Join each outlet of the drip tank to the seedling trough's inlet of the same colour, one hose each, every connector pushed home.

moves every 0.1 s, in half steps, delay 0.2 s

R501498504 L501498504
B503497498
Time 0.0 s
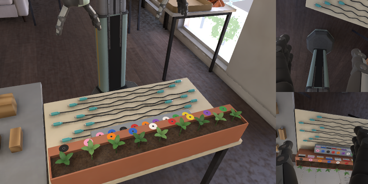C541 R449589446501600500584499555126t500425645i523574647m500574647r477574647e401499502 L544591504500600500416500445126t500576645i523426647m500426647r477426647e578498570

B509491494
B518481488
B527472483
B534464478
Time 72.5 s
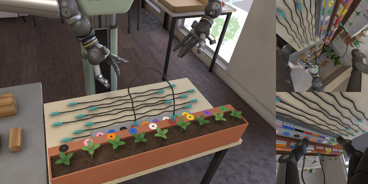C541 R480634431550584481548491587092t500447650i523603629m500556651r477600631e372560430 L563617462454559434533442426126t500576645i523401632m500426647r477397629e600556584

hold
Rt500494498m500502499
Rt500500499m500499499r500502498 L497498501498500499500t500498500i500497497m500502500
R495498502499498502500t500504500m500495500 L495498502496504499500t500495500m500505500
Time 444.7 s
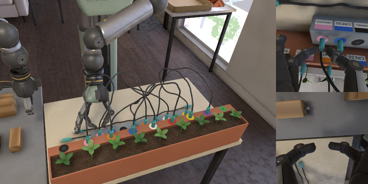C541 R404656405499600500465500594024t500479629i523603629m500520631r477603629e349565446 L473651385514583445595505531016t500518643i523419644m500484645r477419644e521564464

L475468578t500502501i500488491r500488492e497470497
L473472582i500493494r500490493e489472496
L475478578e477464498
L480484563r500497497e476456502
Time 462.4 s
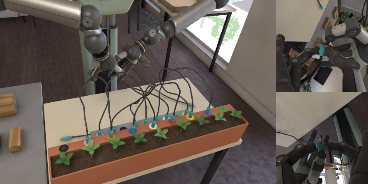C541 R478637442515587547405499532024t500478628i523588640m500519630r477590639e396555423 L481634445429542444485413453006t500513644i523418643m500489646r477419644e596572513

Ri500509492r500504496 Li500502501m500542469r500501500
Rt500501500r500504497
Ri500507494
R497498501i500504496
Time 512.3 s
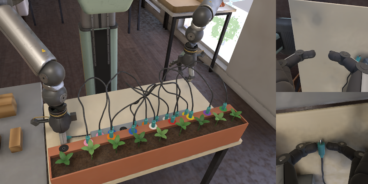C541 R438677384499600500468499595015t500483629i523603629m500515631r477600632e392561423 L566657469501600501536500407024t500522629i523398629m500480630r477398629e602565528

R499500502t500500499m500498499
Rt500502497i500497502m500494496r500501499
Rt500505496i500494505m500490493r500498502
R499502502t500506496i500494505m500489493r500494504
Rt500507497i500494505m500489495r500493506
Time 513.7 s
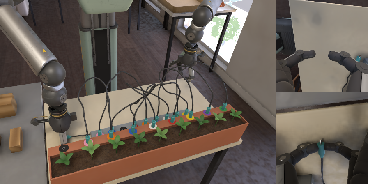C541 R437677385498600502468498595008t500485628i523595636m500510630r477596635e393562423 L566657469500600500536500407024t500522629i523398629m500480630r477398629e602565528

R506488500494500498500r500493504
R513484505r500493504
R525486513r500493504
R538490520498502499500r500493504
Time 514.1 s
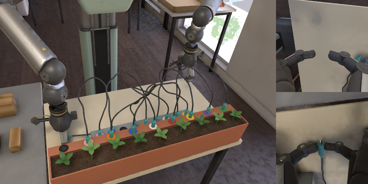C541 R439675385499600501468499595008t500485628i523589640m500510630r477588640e392560423 L566657469501600501536500407024t500522629i523398629m500480630r477398629e602565528

R534494531r500493504
R524492540500504500500
R512490551500508500500
R501490558498510499500
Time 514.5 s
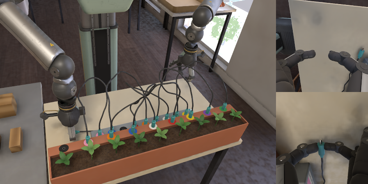C541 R445674390499600500469500595008t500485628i523589640m500510630r477582644e394560423 L566657469500600501536500407024t500522629i523398629m500480630r477398629e602565528

R496496554500510500500
R496502541
R498510525
R498512512
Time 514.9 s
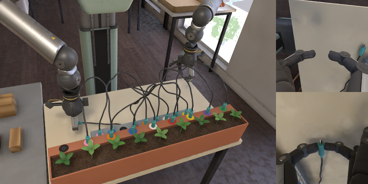C541 R446673401499600500476500597008t500485628i523589640m500510630r477580645e390560424 L566656469501600500536500407024t500522629i523398629m500480630r477398629e602565528

hold
hold
hold
R499500502
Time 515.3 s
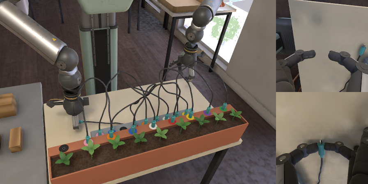C541 R446674403499600500476499597008t500485628i523589640m500510630r477580645e389561424 L566657469500600501536500407024t500522629i523398629m500480630r477398629e602565528

R499500502498502499500t500504498m500494497
Rt500500501m500499500
Rt500499500m500501500
R499502502
Rt500499499m500501499
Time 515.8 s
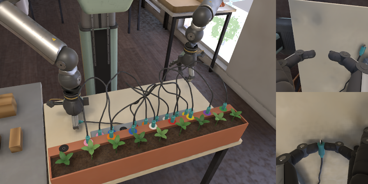C541 R446674403499600500477500597010t500484629i523589640m500511631r477580644e389561424 L566657469500600501536500407024t500522629i523398629m500480630r477398629e602565528

R499500502t500499499
Rt500495500i500501499m500505500r500501500
Rt500492500i500507495m500509500r500506497
Rt500495500i500506496m500507500r500517489
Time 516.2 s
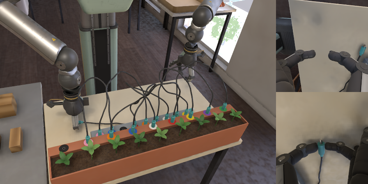C541 R446675403499600500477499597012t500483629i523589640m500513630r477580644e389561424 L566657469500600501536500407024t500522629i523398629m500480630r477398629e602565528

Rt500498500i500512491m500504500r500517488
Ri500508494r500514490
Ri500508493r500510492
Rr500505496
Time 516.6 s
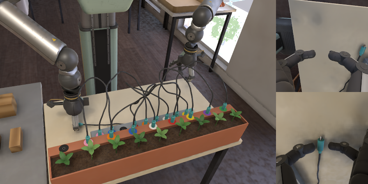C541 R446675403499600500477500597025t500477628i523595636m500520630r477593637e389561424 L566657469500600501536500407024t500522629i523398629m500480630r477398629e602565528

R499500502r500502498
R499502502i500504496
hold
R497498501r500503498
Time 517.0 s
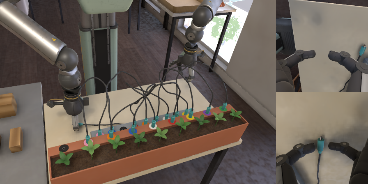C541 R446675403499600500477500597025t500478628i523599632m500520630r477602630e389561424 L566657469500600501536500407024t500522629i523398629m500480630r477398629e602565528

R497492501i500503498
R499478504r500502498
R498462506i500503497r500501499
R492450516e485470501
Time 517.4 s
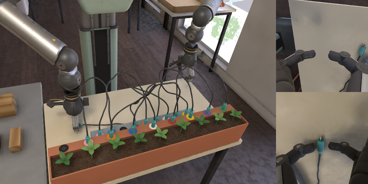C541 R446675403499600500477500597025t500478628i523600632m500520630r477602630e389561424 L566657469500600501536500407024t500522629i523398629m500480630r477398629e602565528

R485444535i500501499e474464508
R483440549
R484434558
R490430552
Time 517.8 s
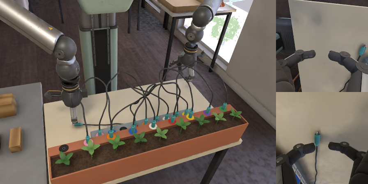C541 R444665407499600500477500597025t500478628i523603629m500520630r477603629e384555425 L566657469500600501536500407024t500522629i523398629m500480630r477398629e602565528

R498424542
R505432529
R506448519e501468503
R503472510e506472500
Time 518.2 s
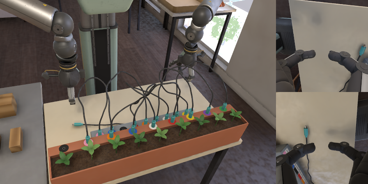C541 R442648419499600499477500597025t500478628i523603629m500520630r477603629e377546428 L566656469501600501536500407024t500522629i523398629m500480630r477398629e602565528

R501488504e509484499
hold
hold
hold
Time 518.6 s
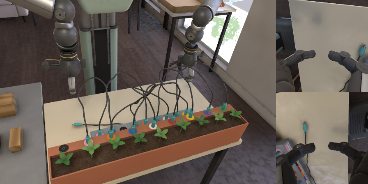C541 R443643420499600500477500597025t500478628i523603629m500520630r477603629e377542429 L566657469500600501536500407024t500522629i523398629m500480630r477398629e602565528

hold
hold
R501500503
hold
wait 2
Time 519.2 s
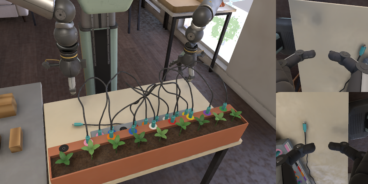C541 R443643420499600500477500597025t500478628i523603629m500520630r477603629e378542429 L566657469501600501536500407024t500522629i523398629m500480630r477398629e602565528

Rt500499503m500502503
Rt500488512m500513511
Rt500471518m500533517
Rt500457515m500542514
Rt500457506m500537506
Rt500471500m500526499
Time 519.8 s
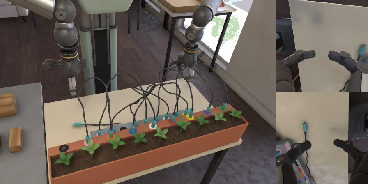C541 R443643420499600500477500597061t500462643i523603629m500540645r477603629e378542428 L566657469501600501536500407024t500522629i523398629m500480630r477398629e602565528

Rt500484497
hold
hold
R503494503498494495500t500502500m500496500 L487504495e495496483
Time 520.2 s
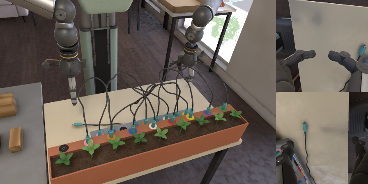C541 R443643420499600500477500597126t500426645i523603629m500573647r477603629e378542428 L566657469501600501536500407024t500522629i523398629m500480630r477398629e602565528

R506488506493490489500t500506500m500492500 L477510486e490488467
R510480508490482481500t500510500m500489500 L478518467e484484450
R516474510487476476500t500511500m500489500 L486524449e476484436
R519470511485472471500t500509500m500489500 L504526434e472486435
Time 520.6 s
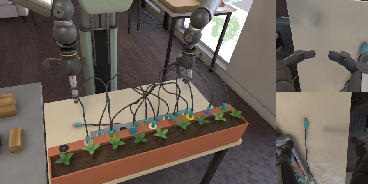C541 R445641421505600497472504596120t500430645i523603629m500568647r477603629e375542430 L564658467500600501536500407024t500522629i523398629m500480630r477398629e601564524

R523470514483468469500t500508500m500489500 L522528425e471500443
R523468514482466466500t500506500m500489500 L529530423e469512444
R523468512482468466500t500506499m500489500 L528528425e466514446
R524470515482468466500t500506499m500488500 L528526425
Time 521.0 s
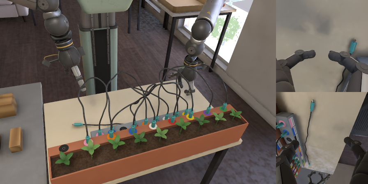C541 R451634423531594488452526584094t500441646i523603629m500553647r477603629e358545439 L567666449500600501536501407024t500522629i523398629m500480630r477398629e594562508

R526470516484468467500t500507499m500488500 L525524428
R531474520484468467500t500508500m500488500 L518518449
R541476523484468467500t500509500m500488500 L511512468
R548480527482468466500t500510500m500488500 L507506486
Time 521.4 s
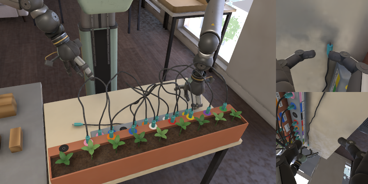C541 R456628426554584487444546569076t500447645i523603629m500541647r477603629e348550447 L572671435500600501536501407024t500522629i523398629m500480630r477398629e588565499

R553482531482468466500t500510500m500488500
R556484534484468467500t500509500m500489500
R556484533484468467500t500509500m500495500
R555486530483468469500t500510500m500496500e518512479
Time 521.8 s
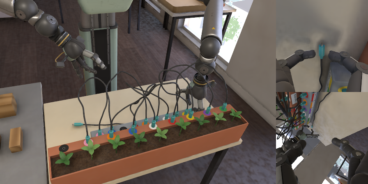C541 R467623432575566493444568547053t500457645i523603629m500527647r477603629e342555453 L573672432501600501536500407024t500522629i523398629m500480630r477398629e585566496

R549488528485472471500t500511500
R537490521489480477500t500512500
R522492516495486485500t500503500m500498500
R510494508t500504499i500498502m500492498r500498502
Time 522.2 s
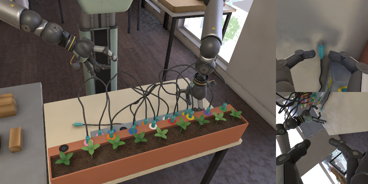C541 R479620438588548504453584527037t500467645i523603629m500522647r477603629e345558450 L573672432501600500536500407024t500522629i523398629m500480630r477398629e585566496

R505498504499498497500t500502500i500500501m500499500r500500501
R501500504t500506500m500501500
hold
Rt500502499m500498499
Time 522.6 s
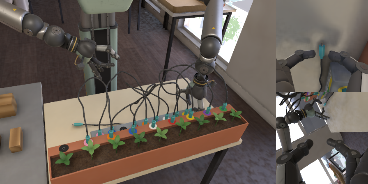C541 R481619439590543507456587523029t500472645i523602629m500518646r477602629e347559448 L573672432501600500536500407024t500522629i523398629m500480630r477398629e585566496

Rt500502500i500501499m500501500r500501499
L501498503
hold
Rr500502498
Ri500502498 L501498504
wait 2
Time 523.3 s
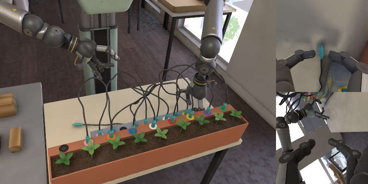C541 R481619439590543507456587523027t500476645i523601631m500521646r477601631e346559448 L574672432501600500536500407024t500522629i523398629m500480630r477398629e585566496

hold
L499502502500498500500
L497506501500494500500
L497508501500492500500
L497510501500494500500
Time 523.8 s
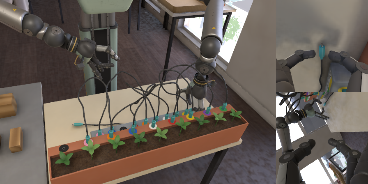C541 R481619439590543507456587523027t500476645i523601631m500521646r477601631e346559448 L574672433501600501537500407024t500522629i523398629m500480630r477398629e586566496

L499510504
L499510504500498500500
L499510502
L499510502
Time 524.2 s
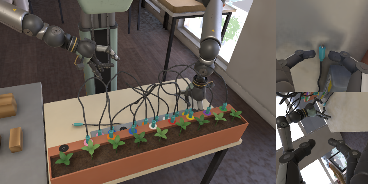C541 R481619439590543507456587523027t500476645i523601631m500521646r477601631e346559448 L573675432501600501541500409024t500522629i523398629m500480630r477398629e585568496

L499510502
L499510502
L499510502
L499498502
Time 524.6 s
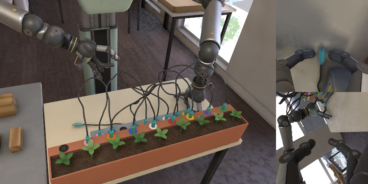C541 R481619439590543507456587523027t500476645i523601631m500521646r477601631e346559448 L573677432501600501541501409024t500522629i523398629m500480630r477398629e584569495

hold
L501498503
hold
hold
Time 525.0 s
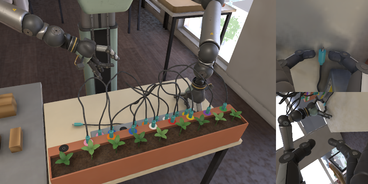C541 R481619439590543507456587523027t500476645i523601631m500521646r477601631e346559448 L573678432501600501541500409024t500521629i523398629m500480630r477398629e584570495

hold
Lm500501500
Lt500496500m500504500
Lm500505500
Lt500496500m500505500
Lt500496500m500505500
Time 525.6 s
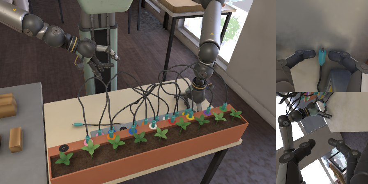C541 R481619439590543507456587523027t500476645i523601631m500521646r477601631e346559448 L573678432501600501541500409023t500521629i523398629m500481630r477398629e584570495

Lm500505500
Lt500497500m500505500
Lt500497500m500505500
L499500502t500499499m500503498r500500501
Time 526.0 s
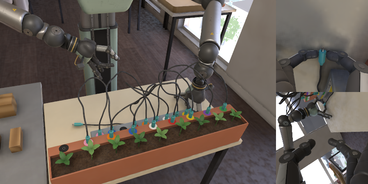C541 R481619439590543507456587523027t500476645i523601631m500521646r477601631e346559448 L573677432501600501541500409012t500517629i523398629m500486630r477398629e584570495

L499502502t500497497i500505504m500507495r500502502
Lt500494496i500506505m500511493r500506505
Li500506505r500506505
Lt500493497i500506505m500511495r500506505
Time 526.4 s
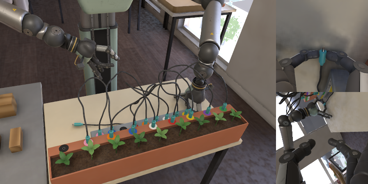C541 R481619439590543507456587523027t500476645i523601631m500521646r477601631e346559448 L573678432501600501541500409009t500516628i523401632m500489630r477399631e584570495

L501502503i500506505r500506505
Li500506505r500506505
Li500506505m500511494r500506505
hold
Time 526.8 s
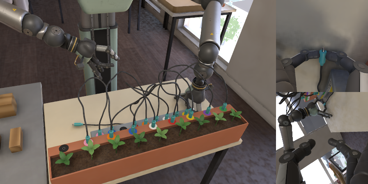C541 R481619439590543507456587523027t500476645i523601631m500521646r477601631e346559448 L573678433500600502541501409008t500515628i523402633m500489630r477402633e584570495

hold
R502498505 L499496502t500491496i500508506m500514492r500508506
R504498508 L499492502t500486492i500507505m500522485r500507505
R507498511 L496484499t500483489m500525481r500506505
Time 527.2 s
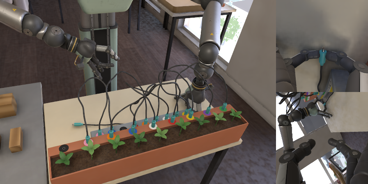C541 R481619439590543507456587523027t500476645i523601631m500521646r477601631e346559448 L573678433500600502541502409008t500515628i523404635m500489630r477403634e583570495

R510496514 L490478499t500482489i500504503m500526480r500505503
R513496517 L478476509r500504502
R515496522 L467478527r500502501
R518496528 L465476551m500527480
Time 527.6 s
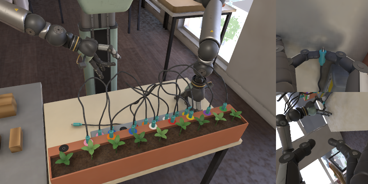C541 R483619442590544508456587523027t500476645i523601631m500521646r477601631e348560447 L570674433501600501541501409006t500514628i523412641m500490630r477413641e585568496

R521496531 L467476569
R523496531 L470476579
R524496534 L470474580
R525498532 L466474577499504502500
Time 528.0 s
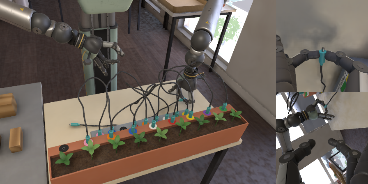C541 R487619448590543508456587523027t500476645i523601631m500521646r477601631e351561444 L563669446501600500541500409006t500514628i523411640m500490630r477416643e592566505

R524500529 L465476568501508504500
R525502526 L461476550502516511500e515488524
R524504521e532504475 L455476533503524516500e508486513
R524508517 L450478523502528518500
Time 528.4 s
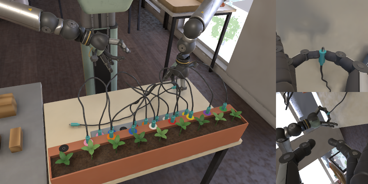C541 R493619454590544508456587523027t500476645i523601631m500521646r477601631e356563439 L555664460497600500535501406006t500514628i523411640m500490630r477416643e597563513

R523510514 L450478516502530520500
R523512512 L450478514502532520500
R522514510 L449476512502532520500
R523518508 L449472507501532522500
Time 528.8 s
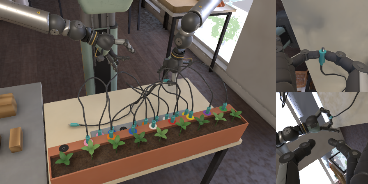C541 R497621457590544508456587523027t500476645i523601631m500521646r477601631e362564436 L545660463486599503516505401006t500514628i523411640m500490630r477416643e598562515

R522518504 L453468502501534522500
R520516503 L457460495502532520500
R518516504 L457454489502532520500
R516514503 L458450487502532520500
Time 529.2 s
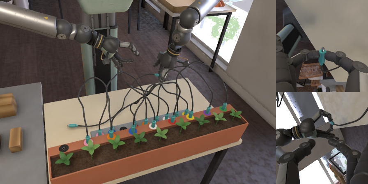C541 R502625458590544508456587523027t500476645i523601631m500521646r477601631e368567433 L534653464472596509490506401006t500514628i523411640m500490630r477416643e597561513

R513512505 L458450485502532520500
R512508502 L460454486502530520500
R509506503 L465456485500528517500e478480467
R506504502 L472466490500522513500e483476471
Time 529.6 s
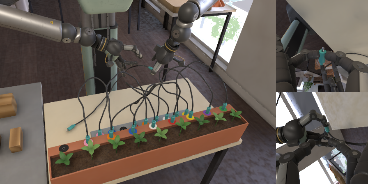C541 R506628458590544508456587523027t500476645i523601631m500521646r477601631e373571430 L524642461461590519463503407006t500514628i523411640m500490630r477416643e593558506

R503504503 L480478495501514509500e486482478
L490488499501506504500e491490488
hold
L501500503499500502500
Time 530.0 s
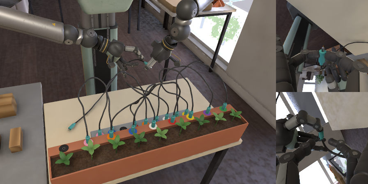C541 R507629458590544508456587523027t500476645i523601631m500521646r477601631e375571430 L519636459457587524453500412006t500514628i523411640m500490630r477416643e590553501

L501500503
hold
hold
hold
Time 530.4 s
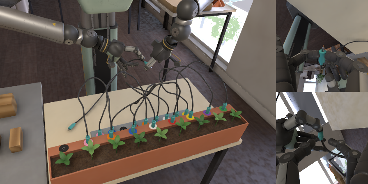C541 R507629458590544507456587523027t500476645i523601631m500521646r477601631e375571430 L520636459456587523453500412006t500514628i523411640m500490630r477416643e590554502

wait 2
R512502502499500497500
R523508502
R528512504
R530512506498500499500
R524510504
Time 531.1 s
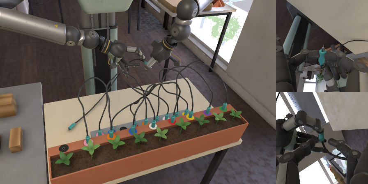C541 R511630458590543507457587523027t500476645i523601631m500521646r477601631e379574429 L520636459456587523453500412006t500514628i523411640m500490630r477416643e590554502

R516506503
hold
Rr500503497
R499498502
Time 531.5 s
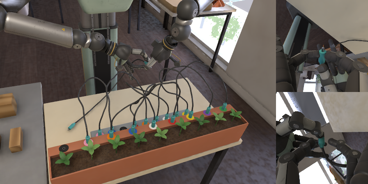C541 R515632459590543507457587522027t500476645i523601631m500521646r477601631e383576428 L520636459456587523453500412006t500514628i523411640m500490630r477416643e590554502

Re505496498
hold
hold
Rt500502500i500502498m500499500r500501499
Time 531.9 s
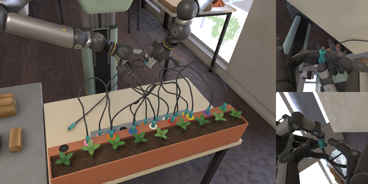C541 R515632459590543507457588522027t500476645i523601631m500521646r477601630e383575428 L520636459456587523453500412006t500514628i523411640m500490630r477416643e590554502

Rt500505500m500496500
R497500501t500505500
Rt500505500i500502498m500496500r500502498
Rt500505500m500496500
Rt500505500m500496500
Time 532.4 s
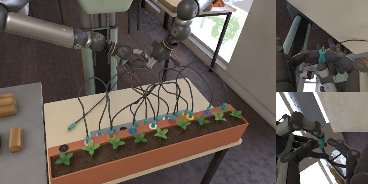C541 R515632459590543507457587522021t500480645i523601631m500518646r477600631e383575428 L520636459456587523453500412006t500514628i523411640m500490630r477416643e591554502

Rt500505500m500496500
Rt500501500m500496500
Rt500499500m500496500
Rt500504498m500495498
